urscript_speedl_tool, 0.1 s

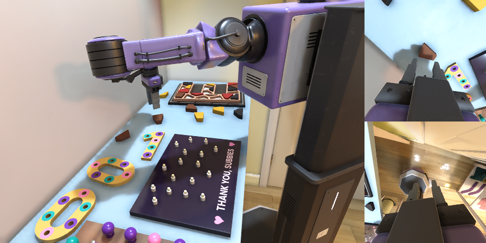R 557 330 1090, 0 100 0, 99 0 16, 33. L -140 389 863, 1 100 1, 47 1 -88, 43. Base. Camera 473, -3 49 87, 100 6 0

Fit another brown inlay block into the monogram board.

speedl(in_tool([0.000, 0.000, 0.000, 0.00, 0.00, 0.00]), a=5) # right
rq_move(166) # right
speedl(in_tool([-0.254, 0.066, 0.001, -0.01, 0.02, -0.77]), a=5) # left
rq_move(139) # left
set_base([0.000, 0.000, 0.00])
